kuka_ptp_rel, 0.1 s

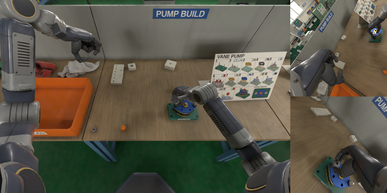R joints 58 38 -79 99 30 -68 15, 514 -178 115, 0 1 -100, 97 26 0, 22, tips 15 27 124, 24 66 125, 7 64 125, -10 43 56, -22 42 51. L joints 36 69 -32 87 64 -104 -13, 542 217 383, 0 -1 -100, -77 64 -1, 17, tips 17 -24 107, 17 -70 108, 6 -44 75, -10 -40 66, -21 -39 59. Torso joints 652. Base. Head 0 53. Camera 108 0 705, 60 0 -80, 0 -100 0

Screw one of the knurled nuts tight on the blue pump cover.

R: PTP_REL {A1 -0.10, A2 -0.13, A3 -0.05, A4 -0.22, A5 -0.15, A6 0.20, A7 0.01}
R: GRIP(7.3)
L: PTP_REL {A1 -0.03, A2 0.02, A3 -0.02, A4 -0.08, A5 -0.02, A6 0.03, A7 -0.02}
L: GRIP(17.1)
